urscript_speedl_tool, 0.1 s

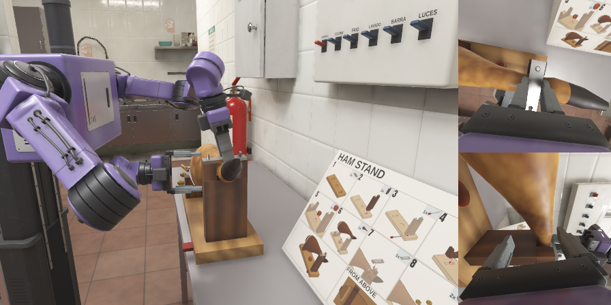R -92 262 802, 100 1 6, 0 -99 16, 87. L -9 199 743, 22 97 6, 22 1 -97, 27. Base. Camera 469, 0 25 97, 100 1 0

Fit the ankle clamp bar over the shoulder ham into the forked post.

speedl(in_tool([0.000, 0.000, 0.000, 0.00, 0.00, 0.00]), a=5) # right
rq_move(18) # right
speedl(in_tool([-0.004, -0.007, 0.008, 0.03, 0.08, 0.01]), a=5) # left
rq_move(141) # left
set_base([0.000, 0.000, 0.00])
